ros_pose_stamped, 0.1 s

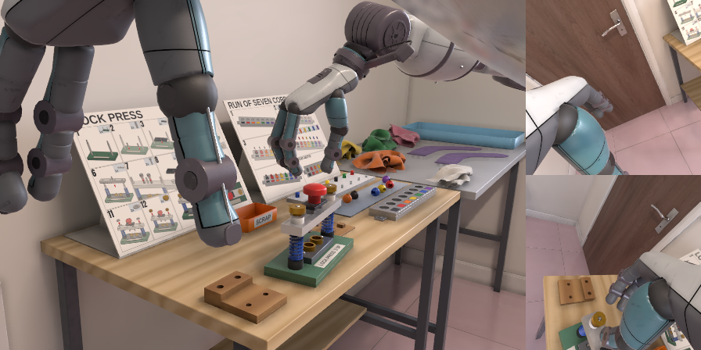R 696 -117 209, 0 0 -100, 75 67 0, 36, tips 21 30 153, 34 86 155, 9 86 154. L 598 428 307, 0 0 -100, -100 0 0, 119, tips 22 14 152, 30 -130 154, 6 -130 154. Base. Camera 396 625 387, 45 -86 -24, -88 -47 2
right_pose: {position: {x: 0.6961, y: -0.1169, z: 0.2095}, orientation: {x: 0.409, y: 0.913, z: 0.000, w: 0.000}}
right_gripper: {position: 0.0362}
right_thumb: {thumb_x: 0.0214, thumb_y: 0.0296, thumb_z: 0.1528}
right_index: {index_x: 0.0337, index_y: 0.0862, index_z: 0.1545}
right_middle: {middle_x: 0.0087, middle_y: 0.0861, middle_z: 0.1541}
left_pose: {position: {x: 0.5980, y: 0.4282, z: 0.3066}, orientation: {x: 0.707, y: -0.707, z: 0.000, w: 0.000}}
left_gripper: {position: 0.1190}
left_thumb: {thumb_x: 0.0215, thumb_y: 0.0136, thumb_z: 0.1519}
left_index: {index_x: 0.0299, index_y: -0.1296, index_z: 0.1536}
left_middle: {middle_x: 0.0058, middle_y: -0.1302, middle_z: 0.1545}
base: {forward: 0.0000, left: 0.0000, turn_left: 0.000}

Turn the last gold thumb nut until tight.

right_pose: {position: {x: 0.7009, y: -0.1125, z: 0.2006}, orientation: {x: 0.332, y: 0.943, z: 0.000, w: 0.000}}
right_gripper: {position: 0.0364}
right_thumb: {thumb_x: 0.0216, thumb_y: 0.0298, thumb_z: 0.1527}
right_index: {index_x: 0.0337, index_y: 0.0856, index_z: 0.1545}
right_middle: {middle_x: 0.0087, middle_y: 0.0861, middle_z: 0.1540}
left_pose: {position: {x: 0.5981, y: 0.4283, z: 0.3063}, orientation: {x: 0.707, y: -0.707, z: 0.000, w: 0.000}}
base: {forward: 0.0001, left: 0.0000, turn_left: 0.000}
